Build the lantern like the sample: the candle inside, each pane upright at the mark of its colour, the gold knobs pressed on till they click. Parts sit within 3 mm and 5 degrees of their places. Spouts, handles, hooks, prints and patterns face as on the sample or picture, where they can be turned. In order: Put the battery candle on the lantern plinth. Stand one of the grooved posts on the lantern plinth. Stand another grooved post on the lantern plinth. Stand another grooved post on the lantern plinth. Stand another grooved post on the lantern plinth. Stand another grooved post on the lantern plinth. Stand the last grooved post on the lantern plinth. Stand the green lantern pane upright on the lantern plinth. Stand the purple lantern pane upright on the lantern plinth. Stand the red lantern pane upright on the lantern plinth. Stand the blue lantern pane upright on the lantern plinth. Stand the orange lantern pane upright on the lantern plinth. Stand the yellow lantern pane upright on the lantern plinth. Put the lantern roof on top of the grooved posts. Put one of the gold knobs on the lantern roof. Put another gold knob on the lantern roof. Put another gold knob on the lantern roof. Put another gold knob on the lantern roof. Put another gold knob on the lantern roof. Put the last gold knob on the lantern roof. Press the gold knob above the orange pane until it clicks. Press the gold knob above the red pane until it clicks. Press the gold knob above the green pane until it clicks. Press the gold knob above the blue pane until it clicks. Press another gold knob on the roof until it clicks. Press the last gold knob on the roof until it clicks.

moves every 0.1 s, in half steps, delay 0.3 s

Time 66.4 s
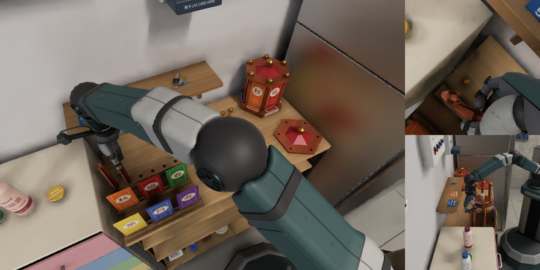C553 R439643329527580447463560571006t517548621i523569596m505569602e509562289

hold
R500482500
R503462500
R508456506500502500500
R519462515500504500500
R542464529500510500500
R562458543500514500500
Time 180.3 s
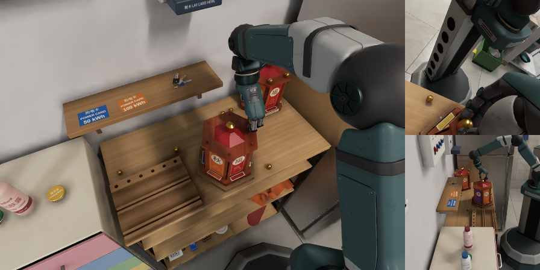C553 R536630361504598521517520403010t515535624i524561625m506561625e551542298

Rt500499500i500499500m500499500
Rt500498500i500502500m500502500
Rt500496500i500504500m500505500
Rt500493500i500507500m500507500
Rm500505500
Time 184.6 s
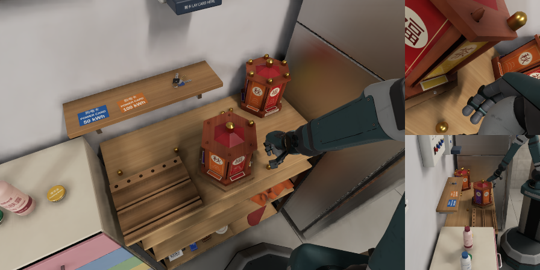C553 R558661347513599494476509597026t515526625i524567625m506567625e565530279

R500504500501502501500
hold
hold
R499516501
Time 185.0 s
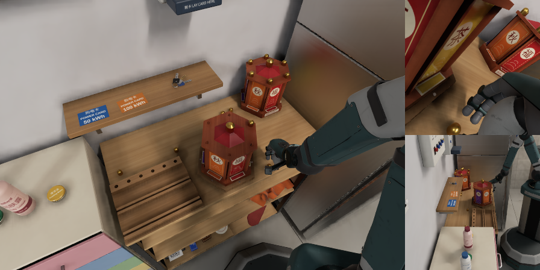C553 R558668347500600500495500600026t515526625i524567625m506567625e565533287

R496530504500498500500
R496536504
R499530501
R500518500
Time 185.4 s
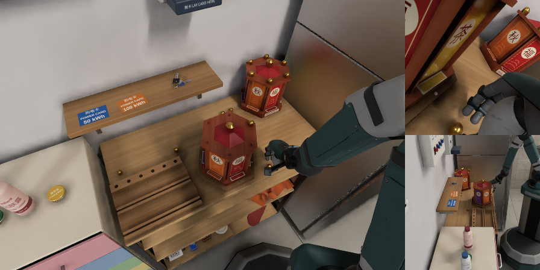C553 R558670347500600500495500600026t515526625i524567625m506567625e565534288

R500506500
hold
hold
Rt500506500i500496500m500495500
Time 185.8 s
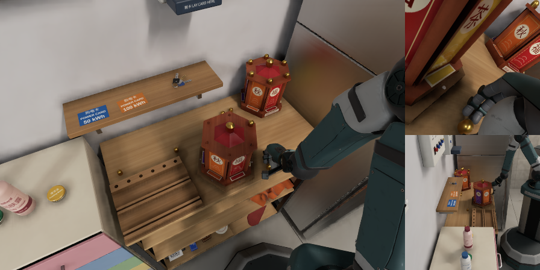C553 R558676347500600500494500600026t515526625i524567625m506567625e564538295

hold
Rt500506500i500496500m500495500
Rt500505500i500496500m500495500
Rt500505500i500496500m500495500
Rt500500499i500496501m500500499
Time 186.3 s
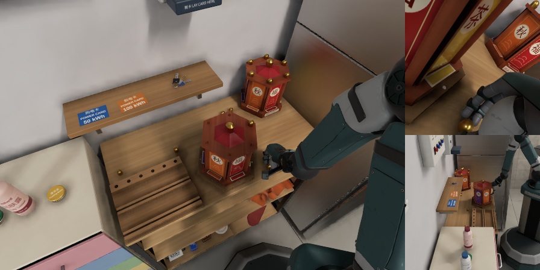C553 R558676347500600500494500600017t515531625i524564625m506563625e564538295

Rt500500499i499495500m500501499
Rt500506498i499499499m500497499
Rt501512497i499498498m500494498
Rm500494499
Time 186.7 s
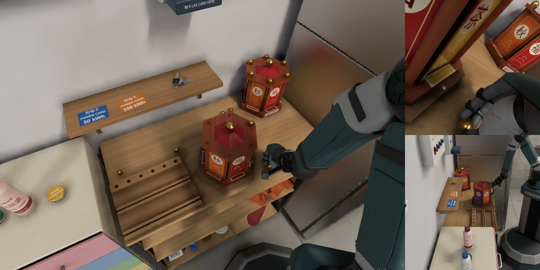C553 R558675347500600500494500600013t515532625i524560626m506561625e564538295

Rt501512497i499496499m500494498
Ri499495499m499493498
Rm499493497
hold
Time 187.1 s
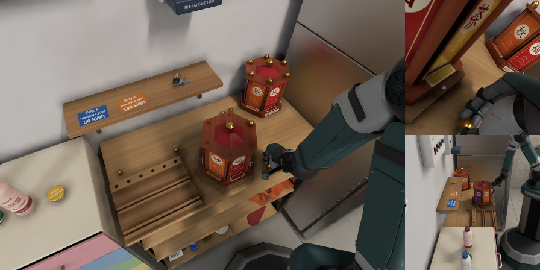C553 R558676347500600500494500600010t515535624i524560625m507560626e564538295

Ri499495498
R500496500
R499480499
R496458498
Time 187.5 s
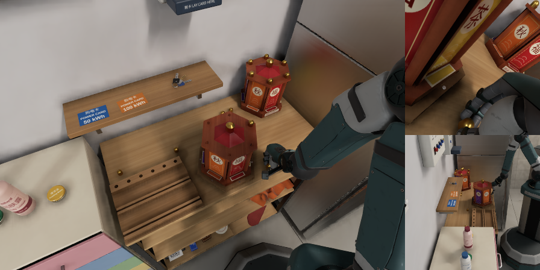C553 R558676347500600500494500600009t515535624i524560625m506559625e564538295

R492430500500498500500
R487408498500496500500
R483396497500494500500
R480390494500494500500m500493497
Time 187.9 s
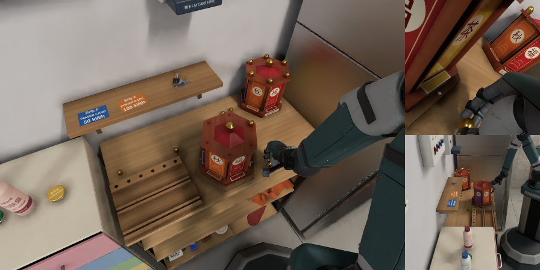C553 R557670347500600500494500600009t515535624i524560625m506559625e565535290

R476388492500494500500t500513496i499494498m500492497
R471390489500492500500t500515495i499493498m500492496
R462400486500488500500m500491496
R454412486500486500500
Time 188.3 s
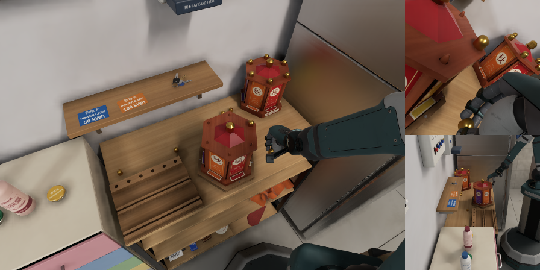C553 R554648347500600500490500600009t515535624i524560625m506559625e565526267

R447440487499484501500
R444468487499484501500
R447496490499486501500
R455512493499488501500
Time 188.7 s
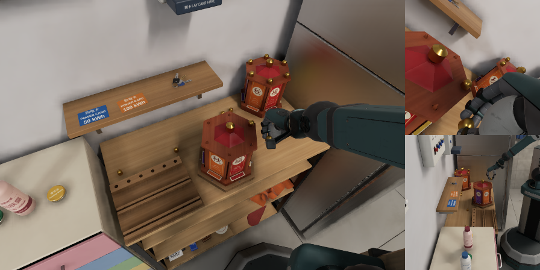C553 R546628344500600501482499598009t515535624i524559625m507559625e567524246

R472514496500492500500
hold
R496502498
hold
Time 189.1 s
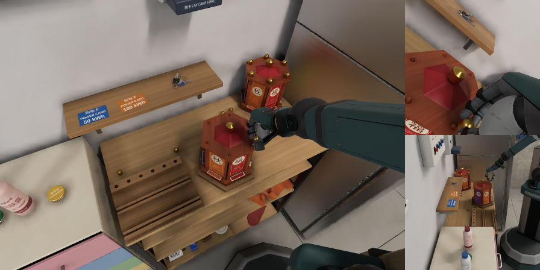C553 R536627342500600500472500596009t515535624i524559625m507559625e568524245

hold
hold
R500502500
R497506500
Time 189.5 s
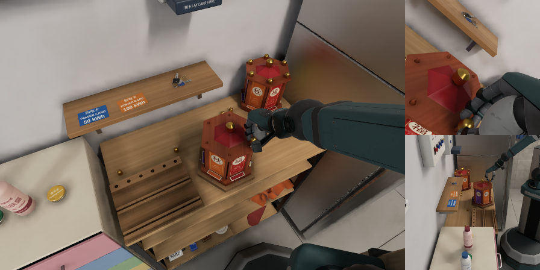C553 R536628342500600500472500596009t515535624i524559625m507559625e568524246

R497510500500498500500
R499512499
R499512499
R500512500
R500512500
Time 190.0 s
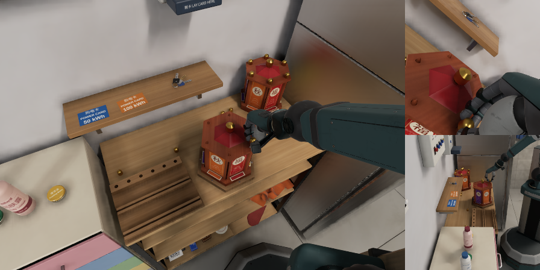C553 R535629342500600500471500596009t515535624i524559625m507559625e568524247

R500508500
hold
hold
Rt501509498i499496499m499494498
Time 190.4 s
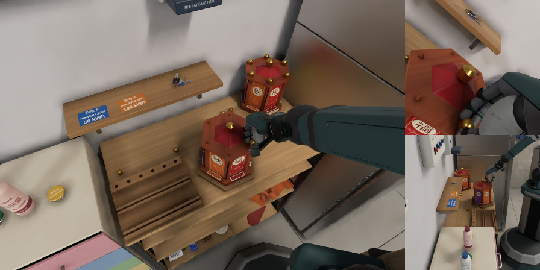C553 R535631342500600500471500596009t515535624i524559625m507559625e567524249

Rt500502500i500499500m500499500
Rt500498500i500502500m500502500
Rt500497500i500504500m500504500
Rt500493500i500508500m500508500
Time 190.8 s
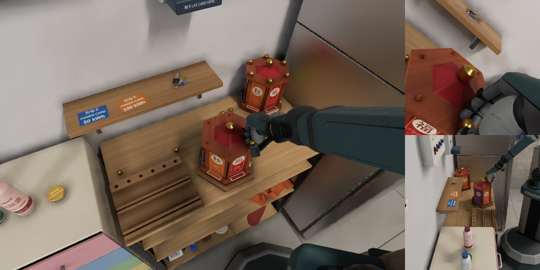C553 R535632342500600501471500596009t515535625i524559625m506559625e567524249

Rt500493500i500508500m500508500
Ri500507500m500507500
Rt500498499i500502500m500503500
Rm500501500
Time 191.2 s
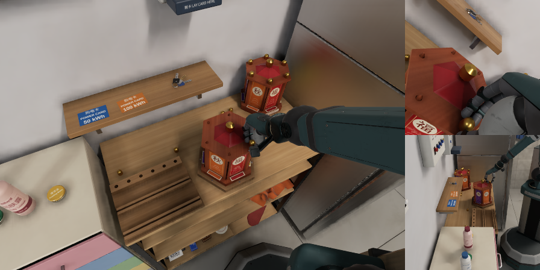C553 R535632342500600500471500596020t515529625i524565625m506565625e567524249

Rm500499500
R500494500
R500474500
R500460506i500498500m500499500
R498458516
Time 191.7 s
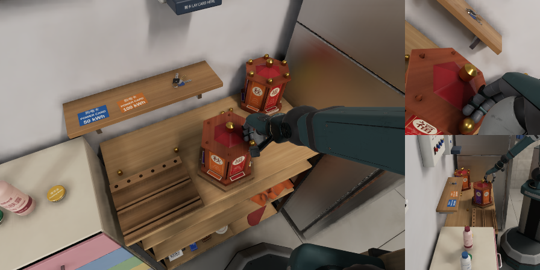C553 R535632342500600500471500596027t515526624i524569625m506569625e567524249

R495466538500502500500
R491472569500504500500
R489480593500504500500
R487500606500504500500
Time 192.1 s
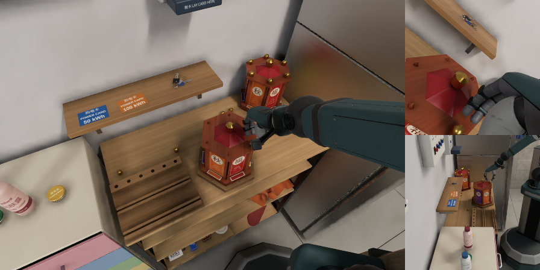C553 R535625343500600501471500596026t515526624i524567625m506567625e568524246

R486522610500504500500
R486542607
R484556600
R483566593503502500500
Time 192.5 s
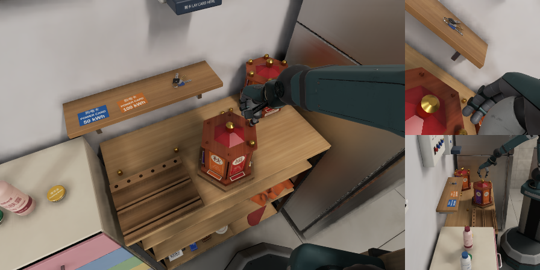C553 R533621360500600500473500596026t515526624i524567625m506567625e564525259

R482574589
R481582584
R481586579
R478588573
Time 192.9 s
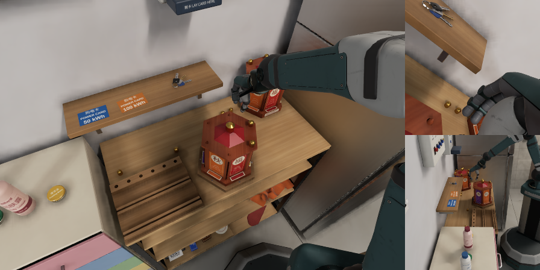C553 R529632381500600499475501597026t515526624i524567625m506567625e558532282

R477590569
R476590564
R479582556501498501500
R480566540
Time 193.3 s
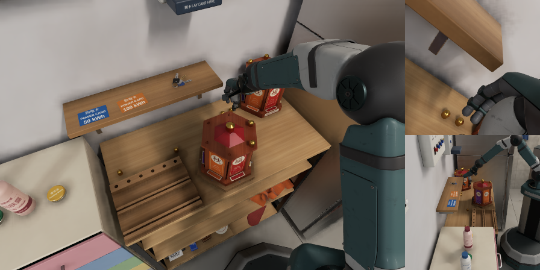C553 R525649398500600499475501597026t515526624i524567625m506567625e553545302

R485544525
R493520513
hold
hold
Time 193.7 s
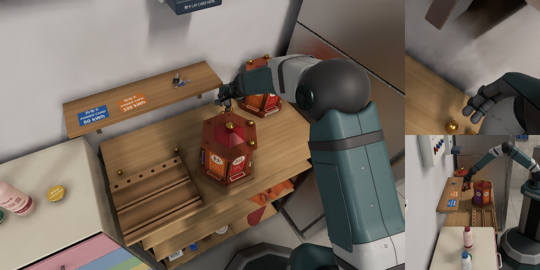C553 R521666410500600499475501597026t515526624i524567625m506567625e550559315

R500514500
R499530501
R499536501
R500528500
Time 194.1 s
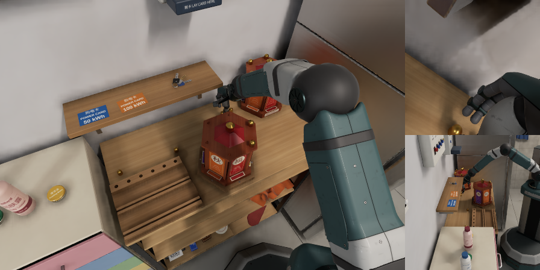C553 R520668411500600500474500597026t515526624i524567625m506567625e549562317

R501516499
R500506500
hold
R500500500
